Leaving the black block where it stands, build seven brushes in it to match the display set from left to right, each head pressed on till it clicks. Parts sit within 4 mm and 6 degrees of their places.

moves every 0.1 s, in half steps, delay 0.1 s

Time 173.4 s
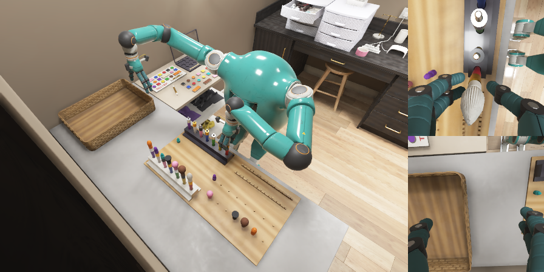C550 R411670484500600500575500433126t500425646i512574647m488574647e441635549 L522704411495600497566506575035t500526645i512474647m488475646e573652356

L498532499
L500524500
L500518500
L500520500
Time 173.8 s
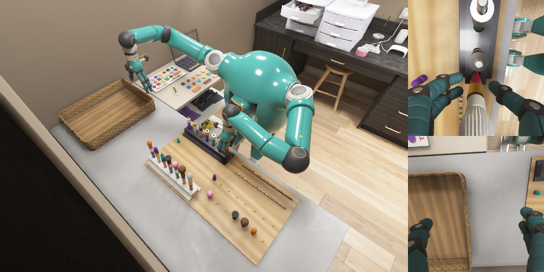C550 R411670484500600500575500433126t500425646i512574647m488574647e441635549 L522711411499600500567501575037t500528646i512473647m488473646e573656356

L501524498
L504528498
L503528500
L503530500
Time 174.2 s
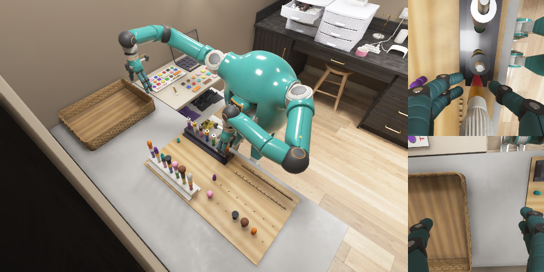C550 R411671484500600500575500433126t500425646i512574647m488574647e441635549 L521712411498600500567501575037t500528646i512473647m488473646e573657356

hold
hold
L505496497t500502500i500499500m500499500
L505462497
